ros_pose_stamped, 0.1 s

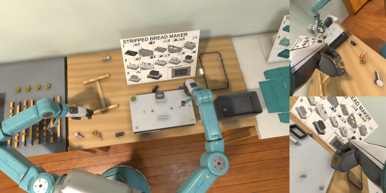R 707 -246 109, 0 0 -100, 92 39 0, 17, tips 15 30 124, 24 62 126, 6 62 125. L 420 242 142, 0 0 -100, -44 90 0, 34, tips 16 -22 125, 24 -71 126, 6 -71 125. Base. Camera 268 -124 1195, 31 8 -95, 26 -97 0
right_pose: {position: {x: 0.7067, y: -0.2456, z: 0.1087}, orientation: {x: -0.553, y: -0.833, z: 0.001, w: 0.002}}
right_gripper: {position: 0.0171}
right_thumb: {thumb_x: 0.0154, thumb_y: 0.0303, thumb_z: 0.1241}
right_index: {index_x: 0.0243, index_y: 0.0624, index_z: 0.1256}
right_middle: {middle_x: 0.0058, middle_y: 0.0623, middle_z: 0.1248}
left_pose: {position: {x: 0.4198, y: 0.2424, z: 0.1424}, orientation: {x: -0.226, y: 0.974, z: 0.000, w: 0.002}}
left_gripper: {position: 0.0338}
left_thumb: {thumb_x: 0.0155, thumb_y: -0.0225, thumb_z: 0.1246}
left_index: {index_x: 0.0240, index_y: -0.0712, index_z: 0.1256}
left_middle: {middle_x: 0.0065, middle_y: -0.0713, middle_z: 0.1254}
base: {forward: 0.0000, left: 0.0000, turn_left: 0.000}

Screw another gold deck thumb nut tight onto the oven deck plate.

right_pose: {position: {x: 0.7063, y: -0.2448, z: 0.1079}, orientation: {x: -0.553, y: -0.833, z: 0.002, w: 0.002}}
right_gripper: {position: 0.0204}
right_thumb: {thumb_x: 0.0151, thumb_y: 0.0280, thumb_z: 0.1245}
right_index: {index_x: 0.0243, index_y: 0.0644, index_z: 0.1258}
right_middle: {middle_x: 0.0058, middle_y: 0.0635, middle_z: 0.1248}
left_gripper: {position: 0.0336}
left_thumb: {thumb_x: 0.0153, thumb_y: -0.0222, thumb_z: 0.1245}
left_index: {index_x: 0.0242, index_y: -0.0709, index_z: 0.1256}
left_middle: {middle_x: 0.0066, middle_y: -0.0719, middle_z: 0.1256}
base: {forward: 0.0000, left: 0.0001, turn_left: 0.001}
